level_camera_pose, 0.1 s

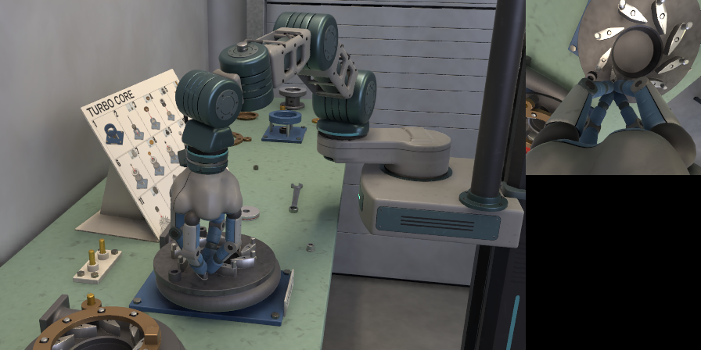R -87 456 831, -6 100 6, 94 7 -33, 3, tips 0 -11 159, 13 0 158, 0 12 158, -10 0 158. Base. Camera 555, 0 35 94, 100 -1 0
R478614458494600506594507467003t500500500i500500500m500500500r500500500 B500500500

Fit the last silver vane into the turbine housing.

R478614458494600506594507467000t500509495i488499494m502489494r508499496
